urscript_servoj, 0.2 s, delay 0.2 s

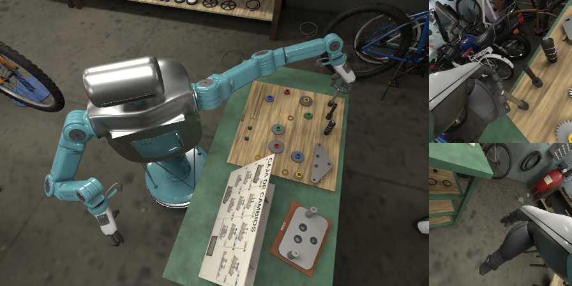R joints 31 42 -23 144 31 -107 48, 425 -226 17, -10 0 -100, 100 0 -10, 96, tips 15 -12 123, 21 106 124, 4 106 125. L joints 125 121 -78 50 87 -75 -40, 127 836 115, 2 1 -100, -81 -59 -2, 2, tips 18 -34 105, 23 -58 107, 6 -43 72. Torso joints 170. Base. Camera 741 138 1026, -49 8 -87, 26 96 -6
servoj([0.5426, 0.7296, -0.3933, 2.5089, 0.5391, -1.8639, 0.8300]) # right
rq_move(0) # right
set_thumb([0.015, -0.012, 0.123]) # right
set_index([0.021, 0.106, 0.124]) # right
set_middle([0.004, 0.106, 0.125]) # right
servoj([2.1811, 2.1086, -1.3547, 0.8696, 1.5137, -1.3110, -0.6951]) # left
rq_move(249) # left
set_thumb([0.018, -0.034, 0.105]) # left
set_index([0.023, -0.058, 0.107]) # left
set_middle([0.006, -0.043, 0.072]) # left
set_torso([0.170])
set_base([0.000, 0.000, 0.0000])

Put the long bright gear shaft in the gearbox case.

servoj([0.5418, 0.7299, -0.3930, 2.5085, 0.5391, -1.8627, 0.8297]) # right
servoj([2.1369, 2.0950, -1.2938, 0.8648, 1.5103, -1.3412, -0.6825]) # left
rq_move(255) # left
set_thumb([0.020, -0.048, 0.098]) # left
set_index([0.021, -0.045, 0.099]) # left
set_middle([0.006, -0.043, 0.067]) # left
